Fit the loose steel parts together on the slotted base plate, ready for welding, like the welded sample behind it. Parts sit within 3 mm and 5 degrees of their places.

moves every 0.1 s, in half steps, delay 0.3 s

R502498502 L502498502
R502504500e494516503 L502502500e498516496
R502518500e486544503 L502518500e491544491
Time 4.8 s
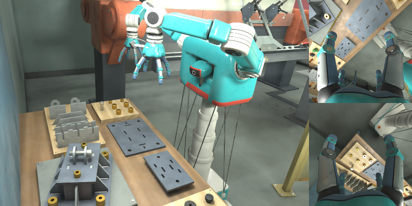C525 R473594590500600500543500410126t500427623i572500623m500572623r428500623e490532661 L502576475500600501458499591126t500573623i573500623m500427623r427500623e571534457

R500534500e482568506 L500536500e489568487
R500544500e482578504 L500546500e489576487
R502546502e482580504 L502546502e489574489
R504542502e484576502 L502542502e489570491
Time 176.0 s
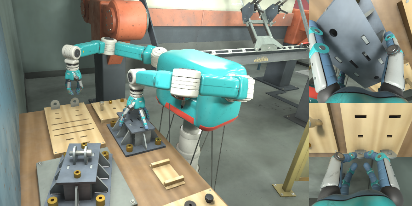C525 R402631548500600500405500532027t500480623i520500624m500520623r480500623e437581612 L486639494499600496417497444126t500572623i598500607m500428623r400500605e530568439

R500536504 L522446458502500500500i502500498r498500498e539466464
R502530500 L530446439r496500496
R502522500 L535446428i502500498
R502514500 L537448424502500500500
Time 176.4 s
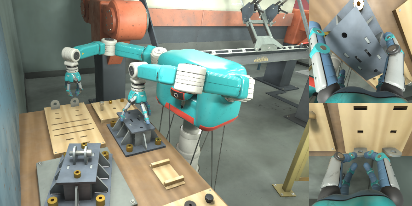C525 R400637551500600500405500532027t500480623i520500624m500520623r480500623e437582614 L488629490499600496417497444126t500571623i596500609m500428623r410500614e532564437

R502506502 L537452424
L537452424
R500498502 L537452424
L537452424502500500500
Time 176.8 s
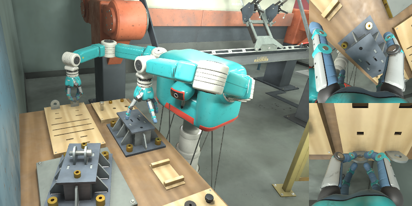C525 R400641551500600500405500532027t500480623i520500624m500520623r480500623e437585613 L496618474499600498417498444126t500571623i594500610m500428623r410500614e546557425

L537452424
L537452424
L537450426
L537450424502500500500
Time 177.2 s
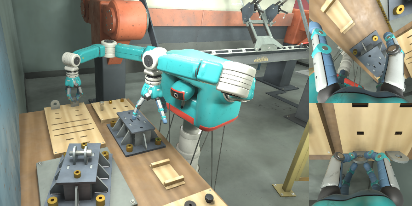C525 R400642551500600500405500532027t500480623i520500624m500520623r480500623e437585614 L503608457499600499417498444126t500571623i595500610m500428623r410500614e561555416

L536452422
L536454422
L533466432500500498500e546496493
L527486447e534496497
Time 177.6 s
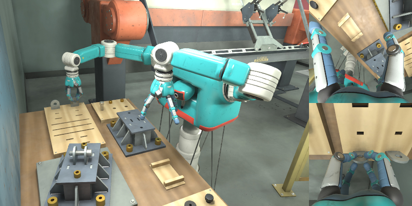C525 R400642551500600500405500532027t500480623i520500624m500520623r480500623e437585614 L511598440499600500417499444126t500571623i595500610m500428623r410500614e576554411

L517500466500500500500e522504496
L507506487
hold
L500500502
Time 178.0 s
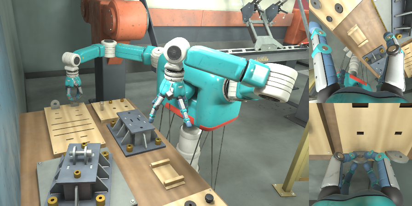C525 R400642551500600500405500532027t500480623i520500624m500520623r480500623e437585614 L517593426499600501417500444126t500571623i595500610m500428623r410500614e587553409

hold
hold
hold
Rt500505500i494500500m500495500r505500500
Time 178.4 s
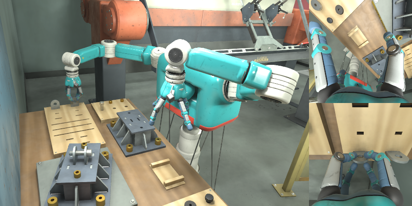C525 R400642551500600500405500532027t500480623i520500624m500520623r480500623e437585614 L518594425499600501417500444126t500571623i595500610m500428623r410500614e588554409

hold
Rt500505500i494500500m500494500r506500500
Rt500505500i494500499m500494499r506500499
Rt500505500i494500499m500494499r506500499
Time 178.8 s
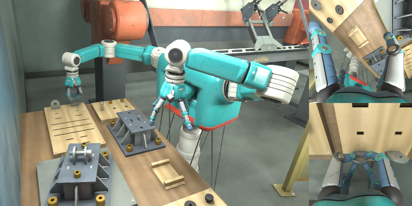C525 R400642551500600500405500532022t500482623i518500624m500518623r482500623e437585614 L518594425499600501417500444126t500571623i595500610m500428623r410500614e588554409

Rt500505500i494500500m500495500r505500500
Rt500501500i499500500m500499500r501500500
Rt500509495i486500492m500486492r514500492
Rt500517488i475500481m500475482r525500482
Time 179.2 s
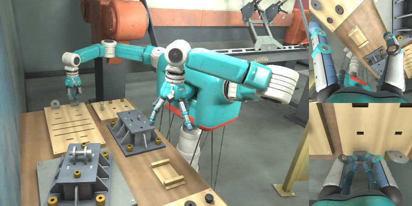C525 R400642551500600500405500532011t500488623i512500624m500512623r488500623e437585614 L518594425499600501417500444126t500571623i595500610m500428623r410500614e588554409

Rt500523483i468500473m500469474r531500474
R502490500t500521485i470500475m500470476r529500476
R502478500t500520486
R512466495500506500500r528500478
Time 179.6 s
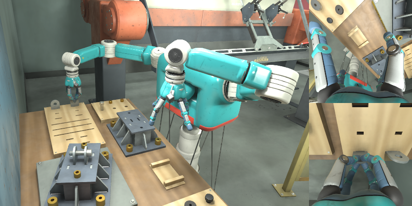C525 R400642551500600500405500532006t500491622i509500622m500510622r490500622e437585614 L517594425499600501417500444126t500571623i595500610m500428623r410500614e588554409

R529460485500516500500
R548462473500526500500
R565466461500532500500
R574470456500534498500
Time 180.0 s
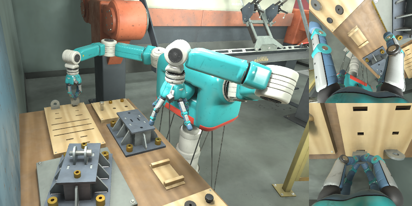C525 R401638550500600500406500533006t500491622i509500622m500510622r491500621e437584613 L517594425499600501417500444126t500571623i595500610m500428623r410500614e588554409

R576474454500536498500
R576478454500538500500
R578478454500536500500
R578476454500536500500
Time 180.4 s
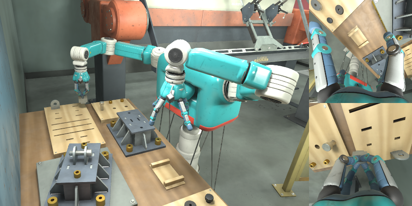C525 R414631543500600500416500554006t500491622i509500622m500510622r491500621e437581611 L517594425499600501417500444126t500571623i595500610m500428623r410500614e588554409

R576478454500538500500
R576478454500538498500e495486454
R576476454500536498500e497484450
R576476454500536500500e498486444
